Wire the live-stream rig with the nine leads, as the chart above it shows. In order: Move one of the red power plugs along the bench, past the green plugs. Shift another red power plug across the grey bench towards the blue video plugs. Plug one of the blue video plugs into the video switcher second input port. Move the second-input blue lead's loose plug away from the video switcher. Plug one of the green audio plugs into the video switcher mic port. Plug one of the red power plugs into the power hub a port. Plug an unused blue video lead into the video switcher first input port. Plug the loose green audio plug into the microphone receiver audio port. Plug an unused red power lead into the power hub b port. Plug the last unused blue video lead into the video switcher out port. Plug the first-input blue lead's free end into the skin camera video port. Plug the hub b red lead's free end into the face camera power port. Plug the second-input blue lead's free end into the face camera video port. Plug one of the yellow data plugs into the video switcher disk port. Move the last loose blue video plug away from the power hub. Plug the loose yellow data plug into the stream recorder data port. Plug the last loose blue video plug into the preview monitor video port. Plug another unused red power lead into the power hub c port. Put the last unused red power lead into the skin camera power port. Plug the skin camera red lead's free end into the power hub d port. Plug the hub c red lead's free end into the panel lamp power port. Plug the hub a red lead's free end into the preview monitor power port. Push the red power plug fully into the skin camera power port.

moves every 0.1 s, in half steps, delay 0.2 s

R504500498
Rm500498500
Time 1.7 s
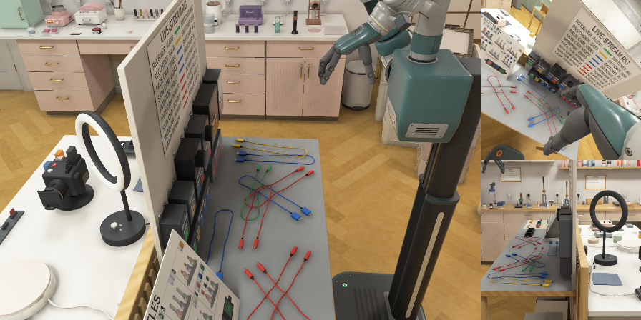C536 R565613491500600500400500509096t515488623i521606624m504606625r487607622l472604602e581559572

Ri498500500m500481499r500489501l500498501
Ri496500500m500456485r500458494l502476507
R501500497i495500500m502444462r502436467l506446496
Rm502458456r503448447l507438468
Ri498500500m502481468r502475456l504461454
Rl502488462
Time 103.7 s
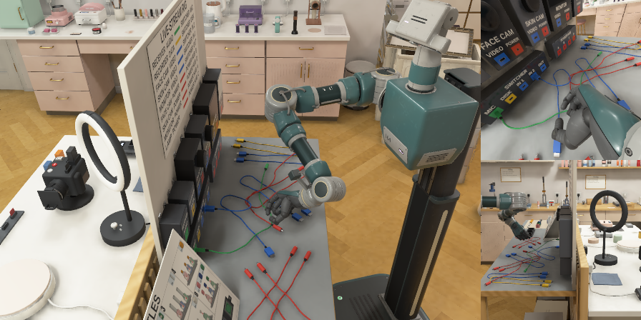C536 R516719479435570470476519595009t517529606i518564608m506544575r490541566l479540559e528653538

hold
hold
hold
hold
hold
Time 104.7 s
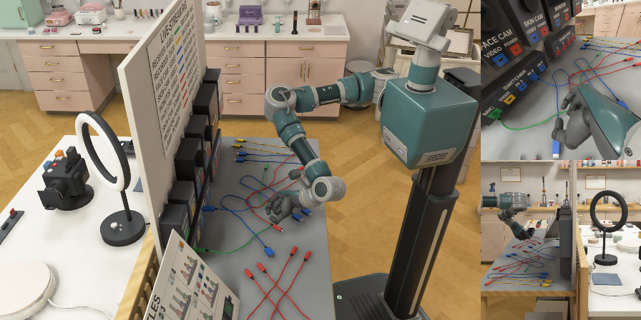C536 R516719480435570472479519596010t517529606i518565608m506544575r490541566l479540559e528653538

R513498536503538497500
R514498538503538497500
R514500538503538497500
R515500537503538497500
R514500538503538497500
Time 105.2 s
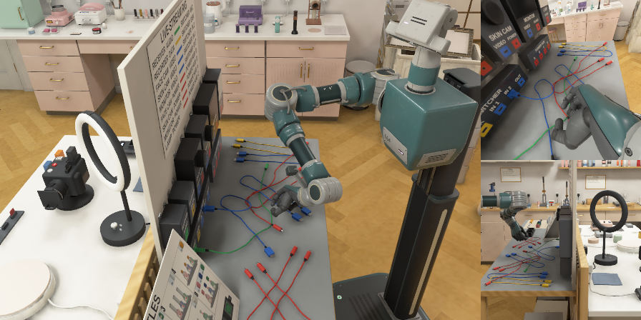C536 R519719490431572495510517598011t517529606i518565608m506544575r490541566l479540559e528652537

R514500538503538497500
R514498538500538496500
R514498538500538496500
R514500538500538496500
R514500538500538496500
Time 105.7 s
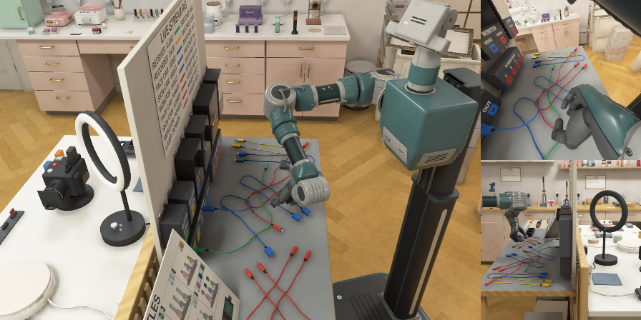C536 R522719501435574518541514590011t517529606i518565608m506544575r490541566l479540559e527652540

R514500538500538496500
R514498538501538497500
R514500538501538497500
R511500537500538496500
R512500538498538496500
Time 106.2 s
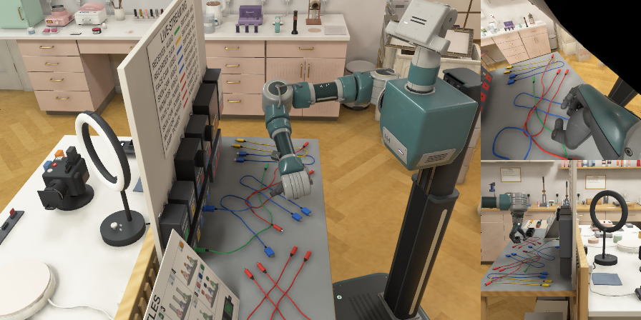C536 R526719513450577540573512568011t517529606i518565608m506544575r490541566l479540559e526653548

R514498538498538496500
R514498538498538496500
R514500538498538496500
R514500538498538496500
R514500538498538496500
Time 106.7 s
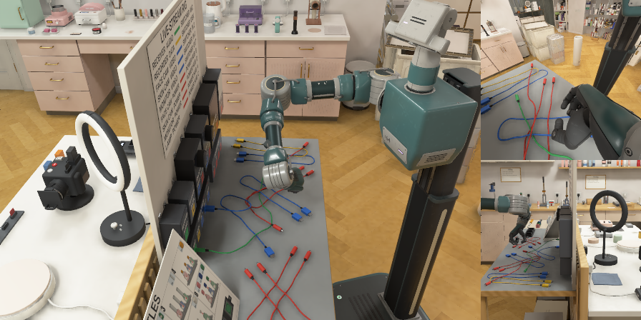C536 R529719524470579554592509538011t517529606i518565608m506544575r490541566l479540559e526655561

R512498538497538497500
R512500538497538497500
R514500540497538497500
R514500538497538497500
R512498538497538499500
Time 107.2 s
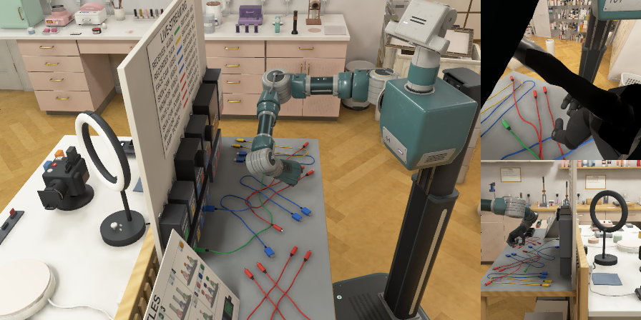C536 R533719535492581559600507504011t517529606i518565608m506544575r490541566l479540559e529656576

R512498538497538499500
R514498540497538497500
R514500540497538497500
R512502540497540499500
R512504540496538500500
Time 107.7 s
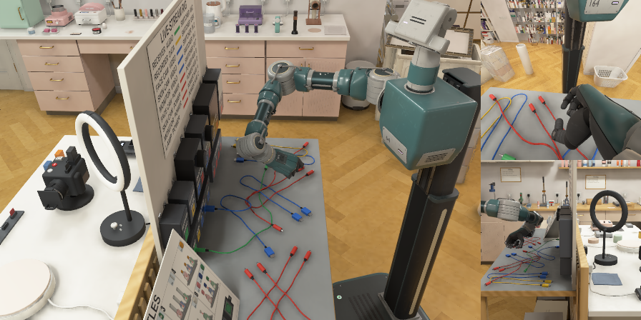C536 R536719545515582555595504469011t517529606i518565608m506544575r490541566l479540559e535656594

R514506540496538500500
R514508538496538500500
R514512538496538500500
R515520537496534502500
R518534532498524501500e515450520
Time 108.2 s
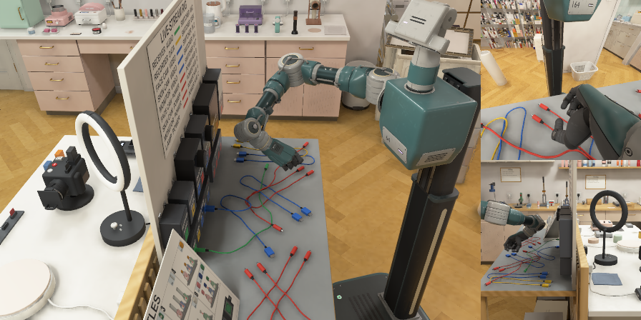C536 R540721556533584543578501437011t517529606i518565608m506544575r490541566l479540559e546657611

R518542523500512500500e493440499
R509528511e496468495
R506512504500502500500e501496502
Re503500503
hold
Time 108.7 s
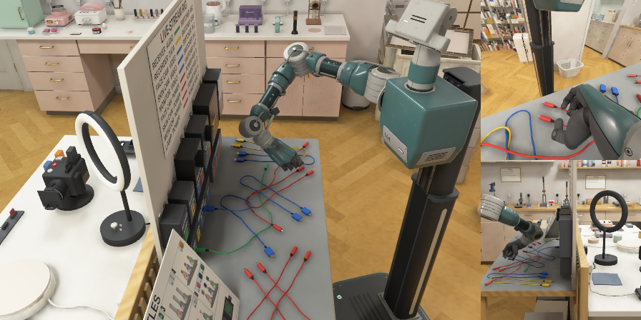C536 R543729563541585535565500424011t517529606i518565608m506544575r490541566l479540559e551650616

R504502500
R517516510
R529534523
R533546527
R529548523
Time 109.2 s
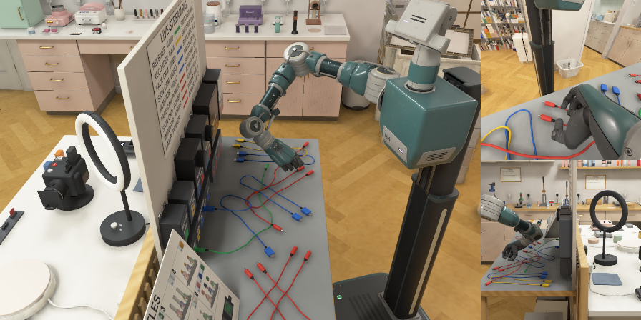C536 R545730564540585534565500424011t517529606i518565608m506544575r490541566l479540559e552650617

R518542512
R507534501
R504520498
hold
hold
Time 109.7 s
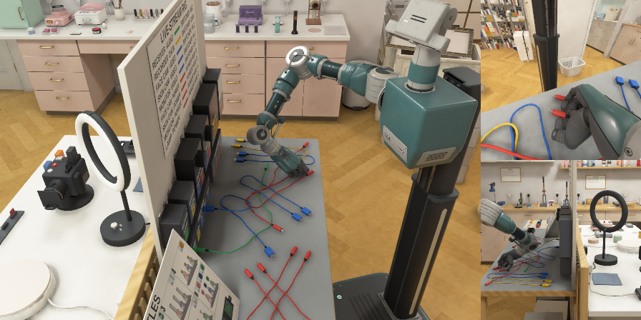C536 R550741569541585534564500424011t517529606i518565608m506544575r490541566l479540559e553654618

hold
R502502499
R501506497m500500499
hold
hold
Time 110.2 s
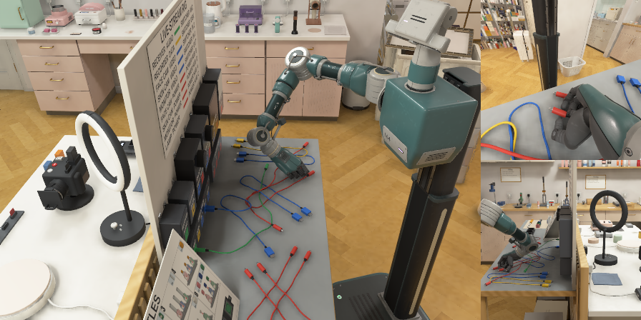C536 R550743569540585534565500424011t517529606i518565608m506544575r490541566l479540559e553655618

Rl500499500
Rt499500501
R504502498504500498500t499505501i500496501m500500501
R505498496508500492500
R505496496509500490500i500495500
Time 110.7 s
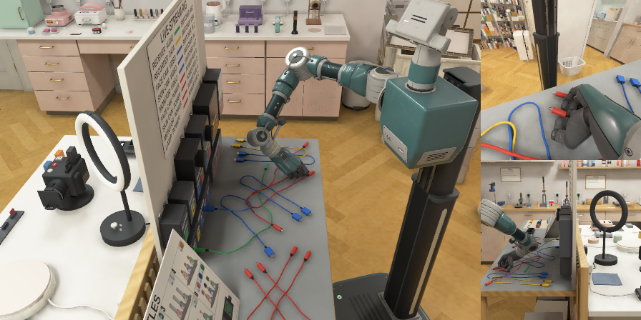C536 R550743569540585534565500424011t518529606i518565607m506544574r490540566l479539559e553655618

Ri500494500
Rt500501500i500494500
Rt501502500i501495500
Rt501508495i502491494m500500499r500500499l500501499
Rt503520487i505481486m500500497r500500497l500501498
